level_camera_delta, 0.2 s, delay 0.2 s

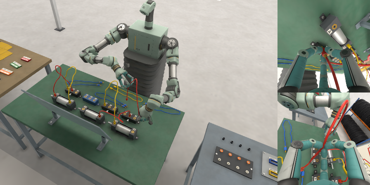R -10 954 1000, 62 35 -71, -75 0 -66, 6, tips 0 -11 132, 8 6 131, -9 7 131. L 67 1096 813, -34 93 9, -63 -16 -76, 9, tips 0 12 145, 10 -6 145, -13 -8 146. Base. Camera 1234, 4 71 70, 100 -6 0

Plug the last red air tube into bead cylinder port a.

R499500500500500500494t500503498i497497497m504497497 L459517439499500499512t500475483i471516476m530522473 B500500500
